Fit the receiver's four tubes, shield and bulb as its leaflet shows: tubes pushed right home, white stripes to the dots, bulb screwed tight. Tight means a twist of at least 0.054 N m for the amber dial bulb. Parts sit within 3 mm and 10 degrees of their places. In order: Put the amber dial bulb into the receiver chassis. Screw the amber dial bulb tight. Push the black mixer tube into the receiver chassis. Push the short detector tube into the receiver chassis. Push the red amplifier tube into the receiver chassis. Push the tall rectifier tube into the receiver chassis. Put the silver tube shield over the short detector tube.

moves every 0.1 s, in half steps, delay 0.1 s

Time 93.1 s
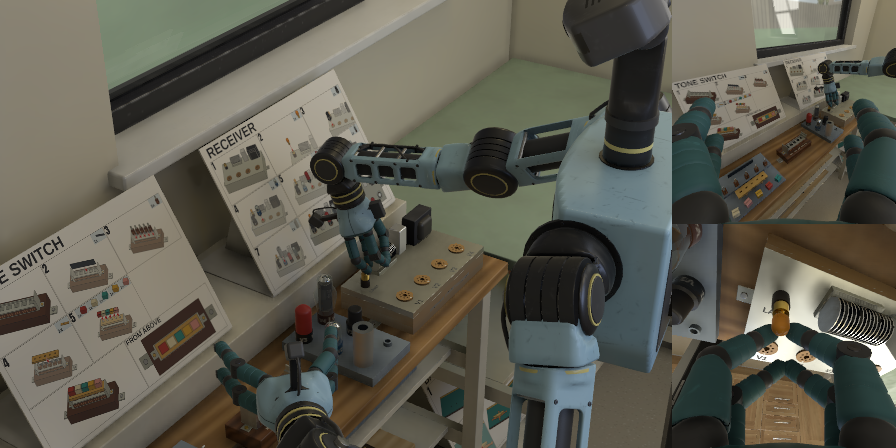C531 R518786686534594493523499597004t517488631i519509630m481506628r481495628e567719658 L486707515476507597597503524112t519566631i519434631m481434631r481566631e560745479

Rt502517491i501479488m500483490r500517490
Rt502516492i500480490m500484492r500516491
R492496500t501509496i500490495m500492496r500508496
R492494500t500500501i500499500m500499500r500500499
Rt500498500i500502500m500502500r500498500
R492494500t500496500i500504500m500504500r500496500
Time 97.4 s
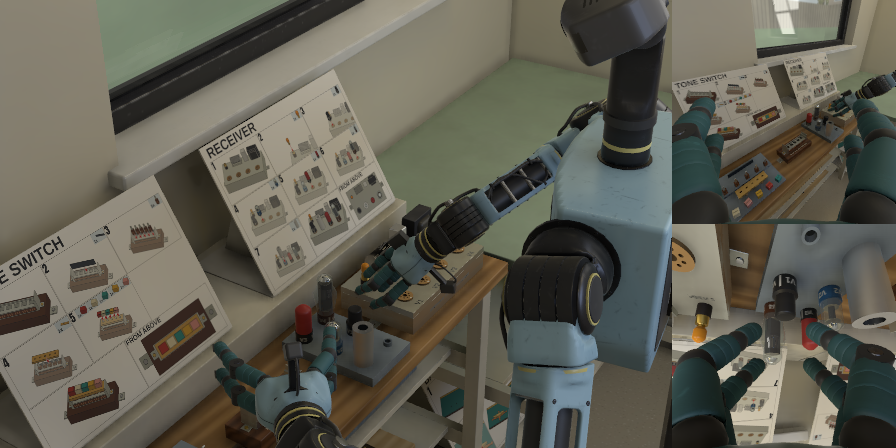C531 R516781659432571519474501403036t518474631i519526631m481526631r481474631e617718684 L485707515476507597597502524112t519566631i519434631m481434631r481566631e560745479

hold
hold
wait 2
R500498502
R498498502
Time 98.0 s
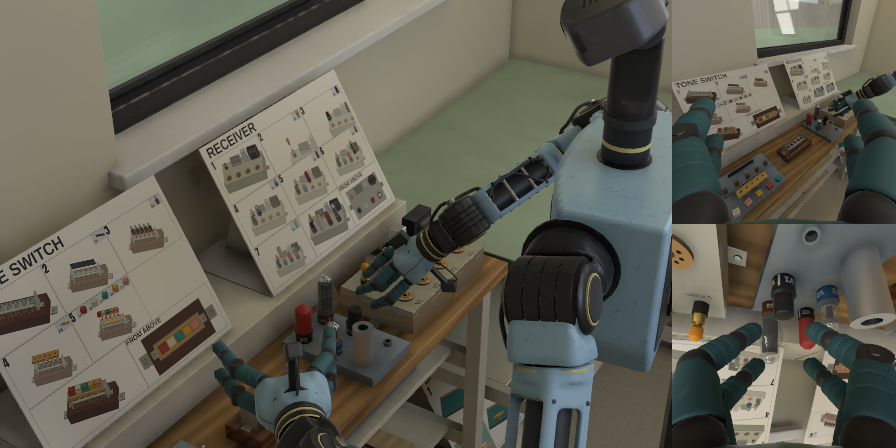C531 R516781659431571517476500403036t518474631i519526631m481526631r481474631e618717684 L485707515476507597597503524112t519566631i519434631m481434631r481566631e560745479

hold
hold
hold
hold
R492510502
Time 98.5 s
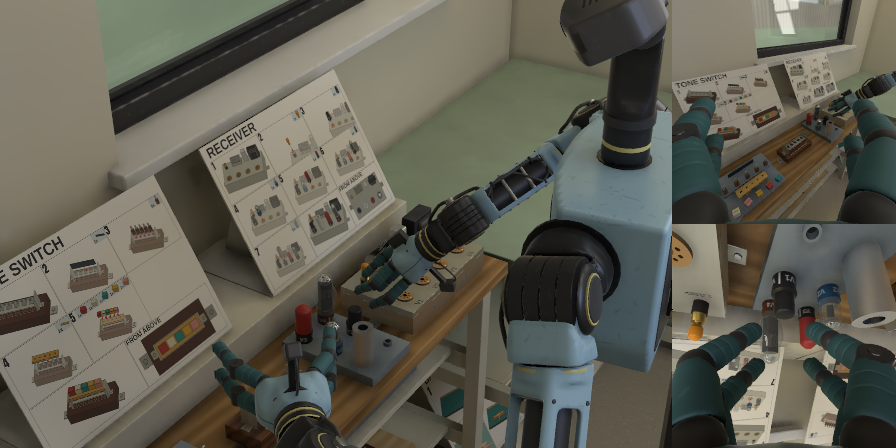C531 R516781659431571517476500403036t518474631i519526631m481526631r481474631e617717684 L485707515476507597597502524112t519566631i519434631m481434631r481566631e560745479

R482520504
R472532506
R466538510
R466538510
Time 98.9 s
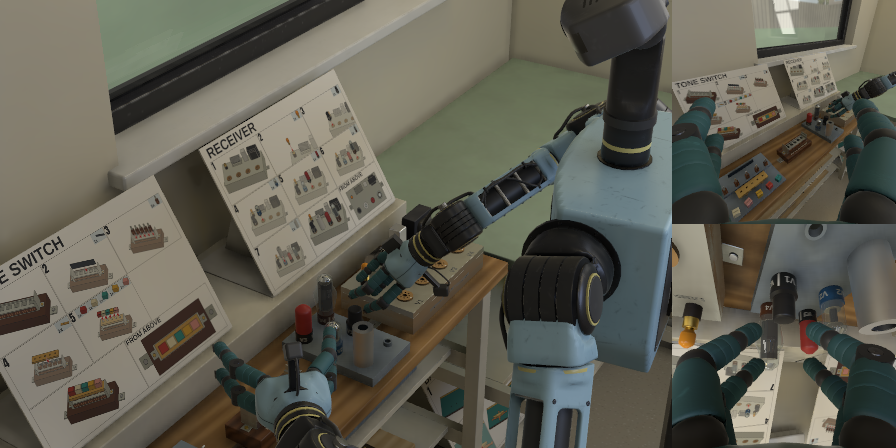C531 R513785660431571517476500403036t518474631i519526631m481526631r481474631e615719683 L485707515476507597597502524112t519566631i519434631m481434631r481566631e560745479

R468534508
R476528506
R482520506t500506500i500494500m500494500r500506500
R488514504t500512500i500488500m500488500r500512500
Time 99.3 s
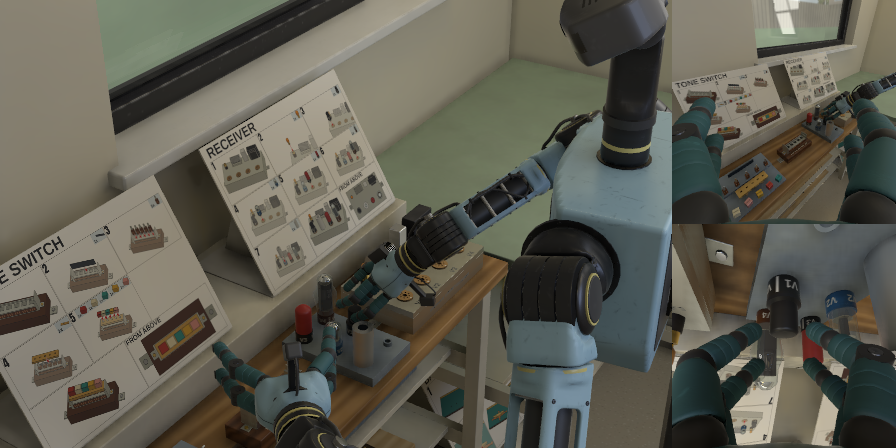C531 R507790661431571517476500403036t518474631i519526631m481526631r481474631e610723681 L485707515476507597597502524112t519566631i519434631m481434631r481566631e560745479

R492510502t500512500i500488500m500488500r500512500
Rt500503499i500496499m500496499r500504499
Rt500511495i500483493m500484493r500515493
Rt500520490i500469484m500473485r500527485
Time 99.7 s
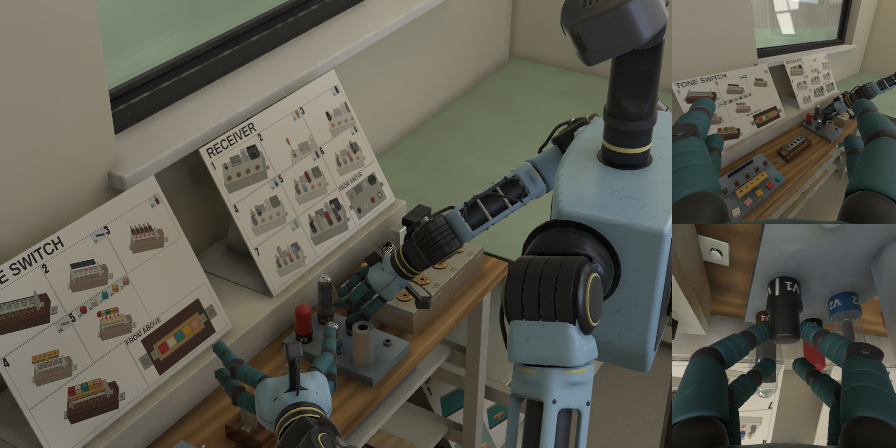C531 R506792662431571517476500403022t518482631i519520632m481516631r481484631e609724680 L485707515476507597597503524112t519566631i519434631m481434631r481566631e560745479

Rt500525487i500463478m500468480r500532480
Rm500478486r500522486
Rt500525488i500462478m500477485r500523486
R502490502i500462477
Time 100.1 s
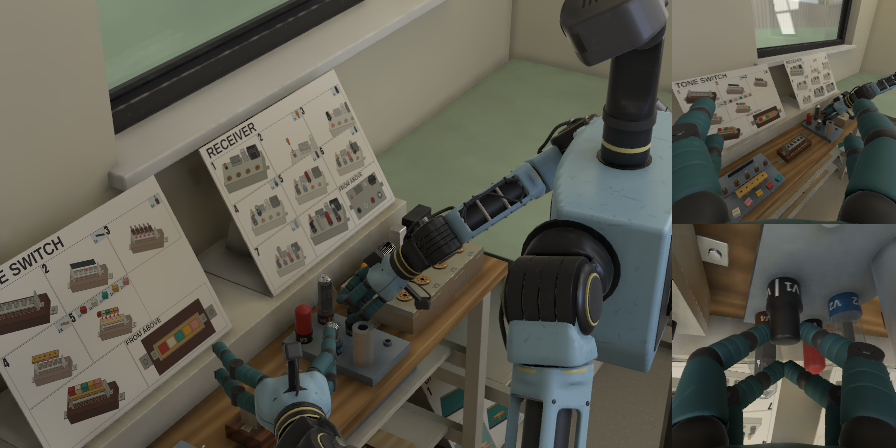C531 R505792662431571517476500403018t518484630i519518631m481505626r481495626e609724680 L485707515476507597597502524112t519566631i519434631m481434631r481566631e560745479

R502476502r500523485
R502456502500502500500
R504442502e504470518
R516436510500512500500
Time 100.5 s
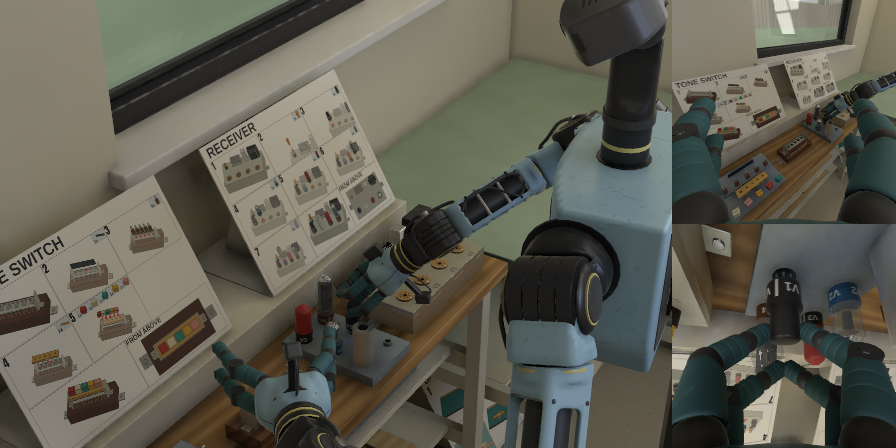C531 R506788662431571517475500403018t518484630i519518631m481505626r481495626e609723681 L485707515476507597597502524112t519566631i519434631m481434631r481566631e560745479

R534438524500528500500
R550450535500542500500
R562468543500552500500
R568484547500556500500
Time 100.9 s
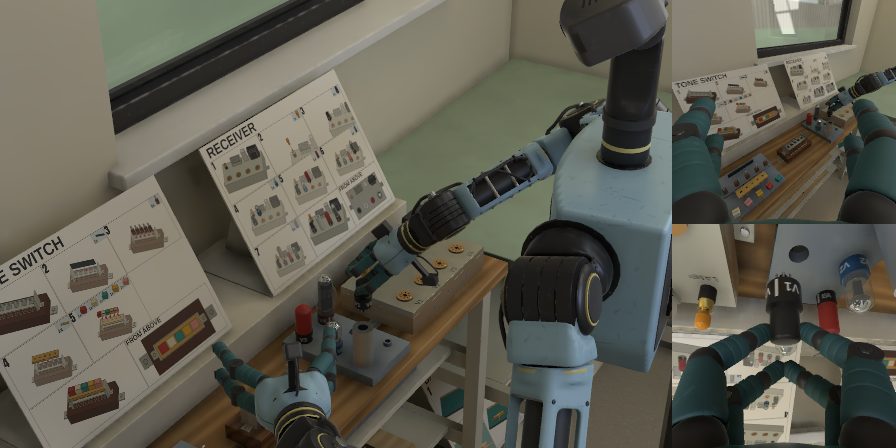C531 R511779666435571528461500408018t518484630i519518631m481505626r481495626e612718684 L485707515476507597597502524112t519566631i519434631m481434631r481566631e560745479

R567494551500558500500
R568498549502556500500
R564500545502554500500
R556502539502546500500
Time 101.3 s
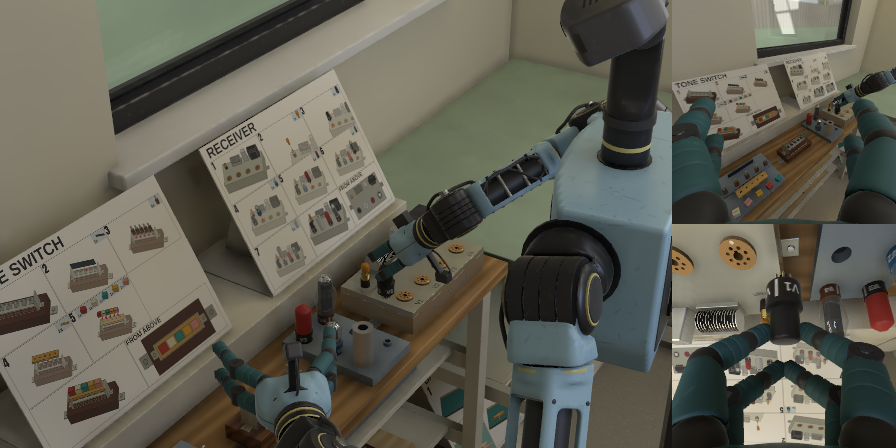C531 R522777674447571546435500424018t518484630i519518631m481505626r481495626e616718684 L485707515476507597597502524112t519566631i519434631m481434631r481566631e560745479

R546506530500538500500
R532506522500526500500
hold
R510502506
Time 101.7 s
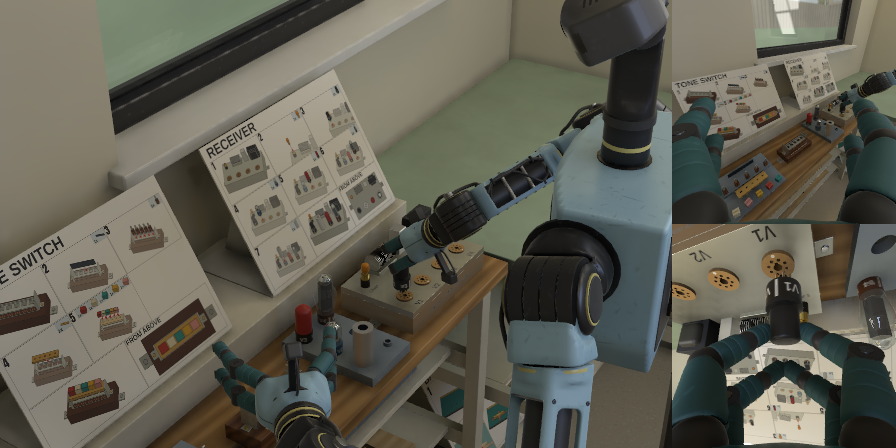C531 R529778679457571556421500439018t518484630i519518631m481505626r481495626e618719683 L485707515476507597597503524112t519566631i519434631m481434631r481566631e560745479

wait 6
R502500498
hold
hold
hold
